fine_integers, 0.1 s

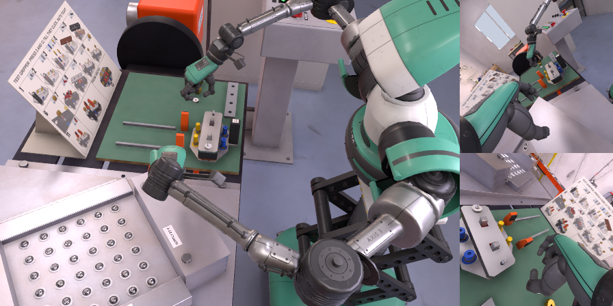R 539 -284 88, 1 0 -100, 89 45 1, 19, tips 17 23 106, 17 70 108, 7 43 74, -10 40 66, -22 40 59. L 561 117 179, 1 -21 -98, -4 98 -21, 67, tips 15 -6 125, 24 -88 126, 6 -88 125, -10 -40 66, -21 -39 59. Base. Camera 480 752 951, -4 -68 -73, -100 -2 7
53911,-28424,8759,16365,26730,129,1870,1680,2327,10647,1722,7048,10794,657,4347,7361,-981,3998,6559,-2178,4035,5860,56069,11662,17874,-695,31148,-3310,6719,1519,-569,12462,2389,-8816,12557,587,-8761,12526,-963,-4028,6566,-2127,-3875,5947,0,0,0

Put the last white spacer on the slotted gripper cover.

54913,-33504,7918,16377,26754,-24,1864,1673,2368,10651,1725,7042,10799,659,4348,7372,-982,4005,6623,-2175,3956,5908,56044,11656,17828,-695,31154,-3305,6764,1531,-576,12462,2385,-8837,12556,587,-8780,12528,-970,-4037,6541,-2094,-3868,5891,1,-17,-6
